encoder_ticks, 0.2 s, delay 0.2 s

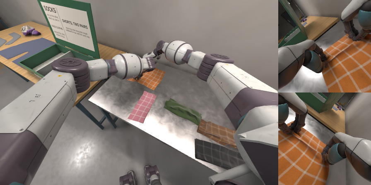R joints 85 34 -79 46 109 -49 -55, 906 -285 19, 0 2 -100, 61 79 1, 0, tips 21 56 150, 29 67 154, 6 67 153. L joints 94 -1 -106 66 46 -85 116, 779 -159 19, 1 1 -100, -80 -60 -2, 0, tips 24 -53 151, 31 -72 153, 6 -70 153. Torso joints 512. Base. Head -14 54. Camera 161 -18 674, 56 -14 -81, -25 -97 0
3012,2431,1152,2572,3291,1488,1417,0,21,56,150,29,67,154,6,67,153,3115,2033,845,2804,2576,1078,3369,0,24,-53,151,31,-72,153,6,-70,153,512,0,0,2048,1885,2668

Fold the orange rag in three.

3014,2447,1150,2596,3283,1490,1431,0,25,78,140,29,49,146,7,59,150,3118,2032,849,2813,2579,1069,3371,0,26,-77,140,30,-54,146,7,-64,150,512,0,0,2048,1886,2668
